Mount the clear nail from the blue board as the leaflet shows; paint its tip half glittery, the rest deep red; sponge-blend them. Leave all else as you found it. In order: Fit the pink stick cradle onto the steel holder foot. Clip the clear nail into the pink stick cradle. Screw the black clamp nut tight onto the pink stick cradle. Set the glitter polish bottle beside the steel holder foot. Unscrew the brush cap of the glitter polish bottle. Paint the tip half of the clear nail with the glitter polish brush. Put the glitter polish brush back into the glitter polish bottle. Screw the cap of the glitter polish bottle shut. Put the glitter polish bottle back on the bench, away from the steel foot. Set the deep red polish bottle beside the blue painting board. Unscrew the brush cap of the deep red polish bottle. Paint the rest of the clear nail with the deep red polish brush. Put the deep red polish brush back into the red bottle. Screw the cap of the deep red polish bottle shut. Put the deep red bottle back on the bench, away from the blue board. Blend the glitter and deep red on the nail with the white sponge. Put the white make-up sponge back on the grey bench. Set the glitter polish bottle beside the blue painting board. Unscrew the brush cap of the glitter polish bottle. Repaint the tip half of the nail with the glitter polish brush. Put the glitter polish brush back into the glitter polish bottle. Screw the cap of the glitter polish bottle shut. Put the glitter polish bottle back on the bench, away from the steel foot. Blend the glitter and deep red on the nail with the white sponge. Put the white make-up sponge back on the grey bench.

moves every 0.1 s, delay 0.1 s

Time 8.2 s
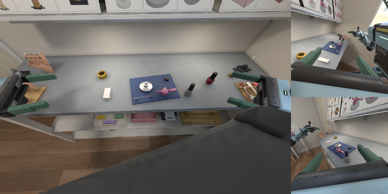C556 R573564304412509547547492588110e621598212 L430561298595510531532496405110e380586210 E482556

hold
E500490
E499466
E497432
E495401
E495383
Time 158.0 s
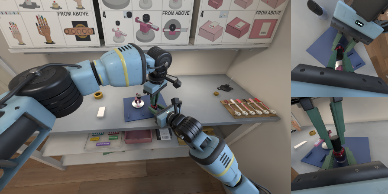C543 R509600339445529578582500558034e589616245 L511592335499600501440500420019e447538293 E499543

L502500501500447500500e503494499
L502500501500447499500
L502499501501446499500
L502499501501446499500
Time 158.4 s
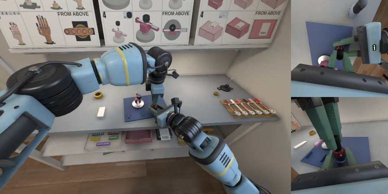C543 R509600339445530578582501557034e589616246 L511592335499600500516500401019e447536293 E499543

L502499501501446499500
L502499501501446499500
L502499502500450499500
L502497502500469499500
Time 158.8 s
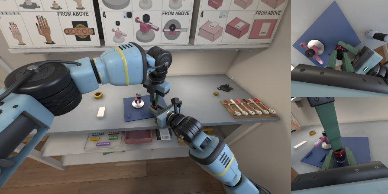C543 R509600339445530578582500557034e589616246 L511592335499600499582500442019e447536293 E499543

L501495502501489500500
hold
hold
hold
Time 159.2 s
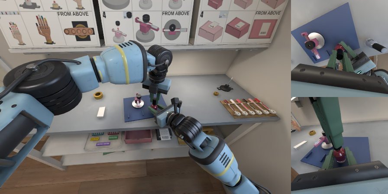C543 R509600339445530578582500557034e588616246 L511591335499600499591500458019e447535293 E499543

hold
L501497502
L501494501
L501491501
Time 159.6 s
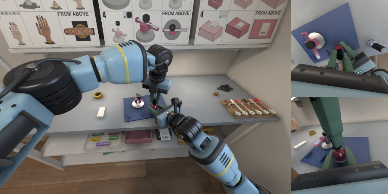C543 R509600339445530578582500557034e588616246 L511590335499600499591501458019e448535293 E499543

L500489501
L500487501
L500483501
L500483500
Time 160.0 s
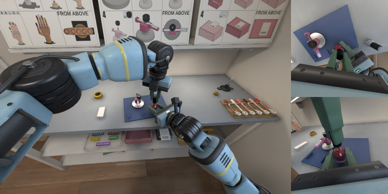C543 R509599339445528578582500558034e588616246 L511587335499600499591501458019e448533293 E499543

L500484501
L500486501
hold
L500502500500500500500
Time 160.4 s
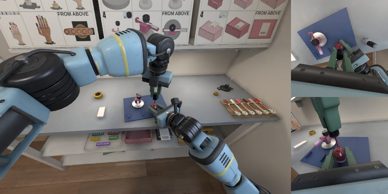C543 R509601339445530578582500557034e588616246 L512582336500600500591500458019e448531293 E499543

hold
L500502500
hold
L500503500
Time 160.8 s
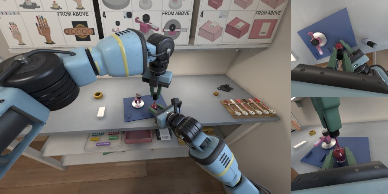C543 R509600339445530578582500557034e588616245 L512582335500600500591500458019e448530293 E499543

L500504500
hold
hold
L500499500
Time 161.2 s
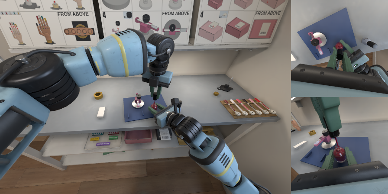C543 R509601339445530578582500557034e588616246 L512582336500600500591500458019e448531293 E499543

L499494499500500500500
L493493496506500497500
L486496492513500494500
L481499488517500493500
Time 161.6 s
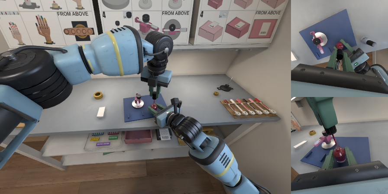C543 R509600339445530578582500558034e588616245 L509580334502600506591500458019e444529293 E499543

L481500486518500492500
L481501486518500491500
L480502485519500491500e453494489
L477505484522500491500e454500487
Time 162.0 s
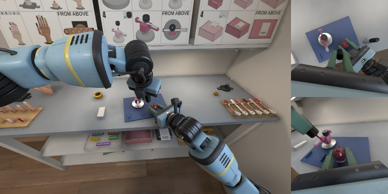C543 R509600339445530578582500558034e588616245 L501580328515593532591500458019e421527291 E499543

L475508482524500490500e452503484
L475510482523500489500e456509484
L480508485520500491500e467515488
L487506490514500493500e478516492
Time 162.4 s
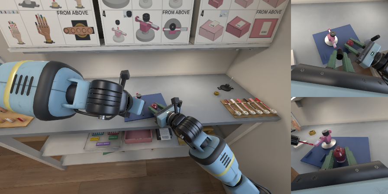C543 R509600338445530578582500558034e589616246 L492583321526577558591500458019e401527284 E499543

L494504496507500497500
hold
hold
hold
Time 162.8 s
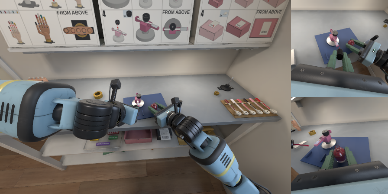C543 R509600338445530578582500558034e588616246 L488584318531567567591500458019e396531282 E499543

hold
L500501500
hold
hold
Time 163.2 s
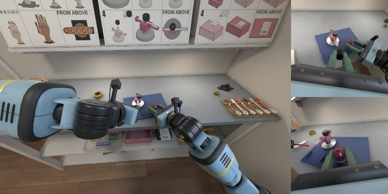C543 R509600338445530578582500558034e588616246 L488584318531567567591500458019e396531282 E499543

hold
hold
hold
hold
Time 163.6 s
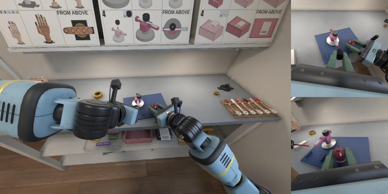C543 R509600338445530578582500558034e588616246 L488584318531567567591500458019e396531282 E499543

hold
hold
hold
hold
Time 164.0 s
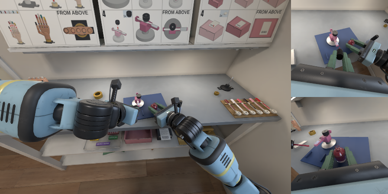C543 R509600338445530578582500558034e588616246 L488584318531567567591500458019e396531282 E499543

hold
hold
hold
hold
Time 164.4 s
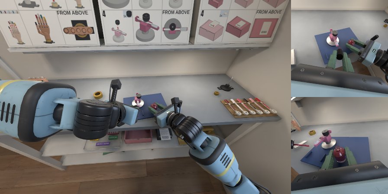C543 R509600338445530578582500558034e588616246 L488584318531567567591500458019e396531282 E499543

hold
hold
hold
hold
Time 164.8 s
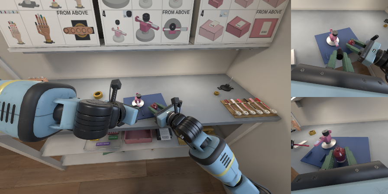C543 R509600338445530578582500558034e588616246 L488584318531567567591500458019e396531282 E499543

hold
hold
hold
hold
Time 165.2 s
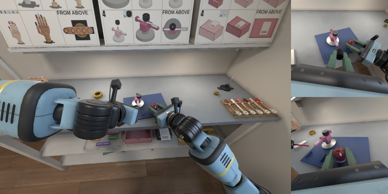C543 R509600338445530578582500558034e588616246 L488584318531567567591500458019e396531282 E499543

hold
hold
hold
hold
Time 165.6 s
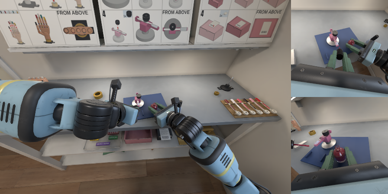C543 R509600338445530578582500558034e588616246 L488584318531567567591500458019e396531282 E499543

hold
R500505500
hold
hold
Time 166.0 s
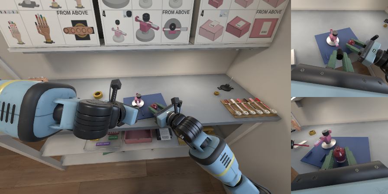C543 R509600338445530578582500558034e588616246 L488584318531567567591500458019e396531282 E499543

hold
hold
hold
hold
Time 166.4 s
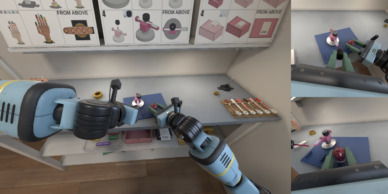C543 R509600338445530578582500558034e588616246 L488584318531567567591500458019e396531282 E499543

hold
hold
hold
hold
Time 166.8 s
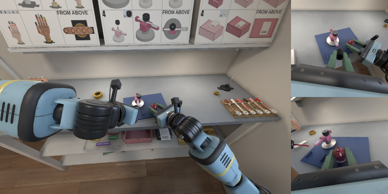C543 R509600338445530578582500558034e588616246 L488584318531567567591500458019e396531282 E499543

hold
hold
hold
hold
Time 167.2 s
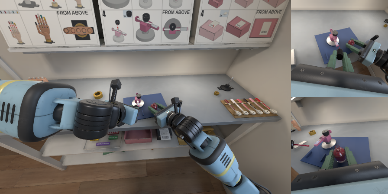C543 R509600338445530578582500558034e588616246 L488584318531567567591500458019e396531282 E499543

hold
hold
hold
hold
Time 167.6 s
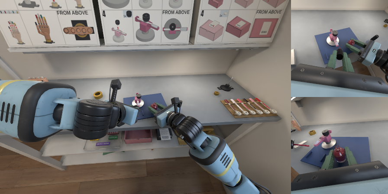C543 R509600338445530578582500558034e588616246 L488584318531567567591500458019e396531282 E499543

hold
hold
hold
hold
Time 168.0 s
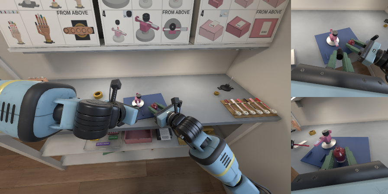C543 R509600338445530578582500558034e588616246 L488584318531567567591500458019e396531282 E499543

hold
hold
hold
hold
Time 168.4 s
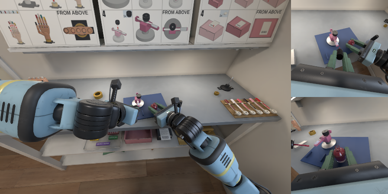C543 R509600338445530578582500558034e588616246 L488584318531567567591500458019e396531282 E499543

hold
hold
hold
hold
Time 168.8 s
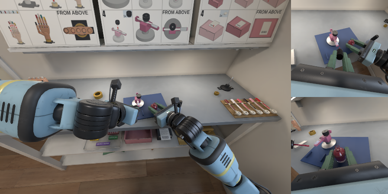C543 R509600338445530578582500558034e588616246 L488584318531567567591500458019e396531282 E499543

hold
hold
hold
hold
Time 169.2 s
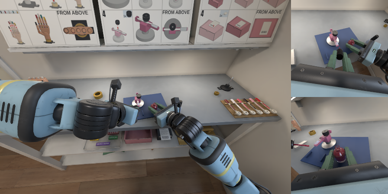C543 R509600338445530578582500558034e588616246 L488584318531567567591500458019e396531282 E499543

L496500510
L492501519
L490501523
L492501521e494498496
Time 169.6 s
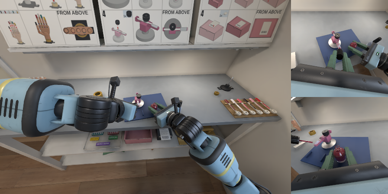C543 R509600338445530578582500558034e588616246 L486585323531567567591500458019e394532281 E499543

L496503515
L500504508
L502505503
L502503501
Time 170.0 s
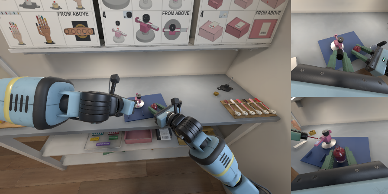C543 R509600339445530578582500558034e588616246 L485586329531567567591500458019e393533281 E499543

L502502498
L501501495
L502501493
L501500493
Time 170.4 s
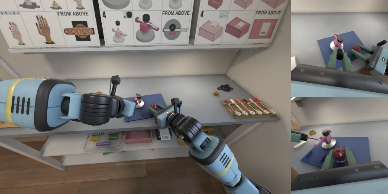C543 R509600339445530578582500558034e589616246 L485587327530567568591501459019e394533281 E499543

L500498497
L499496503
L499497508
L501500509
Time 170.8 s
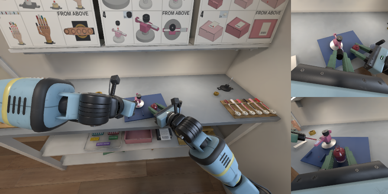C543 R509600339445530578582500558034e588616246 L485586327531567567591500458019e393533281 E499543

L502502506
L502503502
L502502498
L502502495
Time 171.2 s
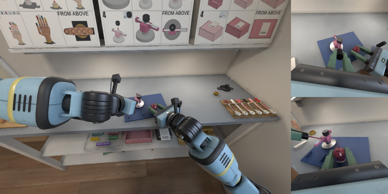C543 R509600339445530578582500558034e588616246 L486586329531567568591500459019e394533282 E499543

L502501493
L501500493e498496499
L501498497
L501496503
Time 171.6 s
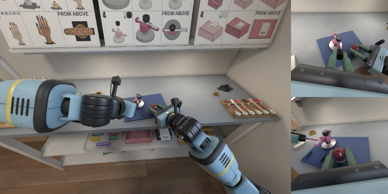C543 R509601339445530578582500558034e589616245 L486587326531567568591500458019e394534282 E499543

L501498508
L502501509
L501503506
L500503502
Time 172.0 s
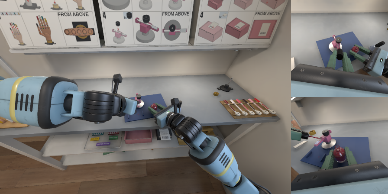C543 R509601339445530578582500558034e589616245 L487586329531567567591500458019e395533282 E499543

L499502498
L500501495
L501501493
L501501493
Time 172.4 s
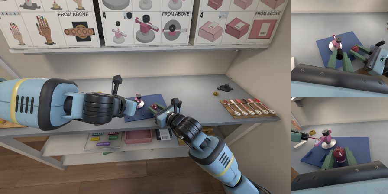C543 R509601339445530578582500558034e589616245 L487587328531567568591500458019e395534282 E499543

L502499498
L504497504
L503499508
L500502509e502500501
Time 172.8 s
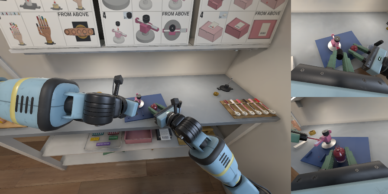C543 R509601339445530578582500558034e589616245 L488586327531567567591500458019e396534283 E499543

L499504506e499500500
L499503502e500500500
L499501497e498499499
L499501494
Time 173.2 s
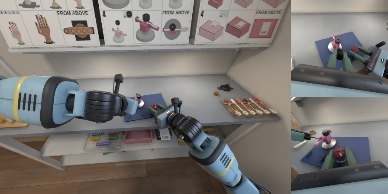C543 R509600338445530578582500558034e588616246 L488586329531567567591500458019e396533283 E499543

L500501493500500500500
L501501493
L502497495
L503493497498500501500
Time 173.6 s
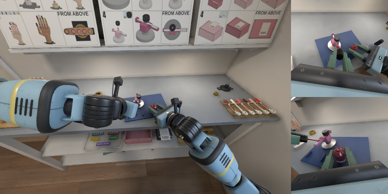C543 R509600339445530578582500558034e588616246 L488587326531567568591500458019e396534283 E499543

L507492501493500503500
L512493505486500506500
L519493510479500510500e534489514
Re501498498 L524493511474500512500e545496518
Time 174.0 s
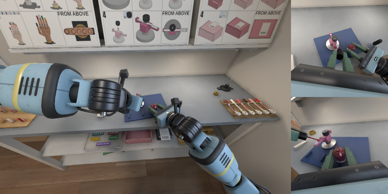C543 R509600339445530578582500558034e589616246 L492583327526578558591500458019e400529284 E499543

L526495510473500512500e552497517
L525497508476500510500
L524497509479500509500
L522498509480500508500
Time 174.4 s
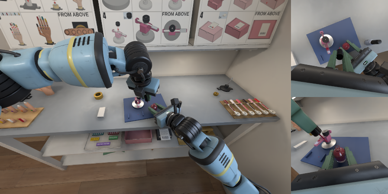C543 R509601339445530578582500558034e588616245 L502581332511596525591501458019e421528291 E499543

L521499509481500508500
L519501508484500507500
L511501505491500504500
hold
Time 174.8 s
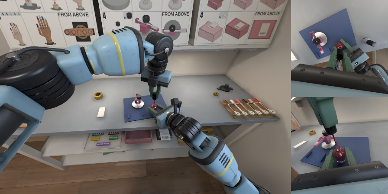C543 R509601339445530578582500558034e588616245 L511581335501600502591500458019e445529293 E499543

hold
hold
hold
hold
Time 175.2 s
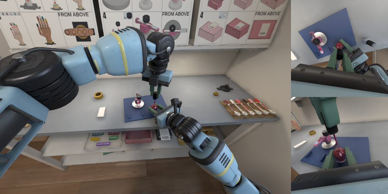C543 R509601339445530578582500558034e589616245 L511581335500600500591500458019e448530292 E499543

hold
L500500501
L500499501
hold
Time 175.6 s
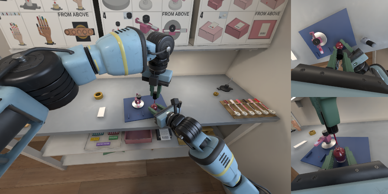C543 R509601339445530578582500558034e588616245 L511581336500600500591500458019e447530292 E499543

hold
hold
hold
hold
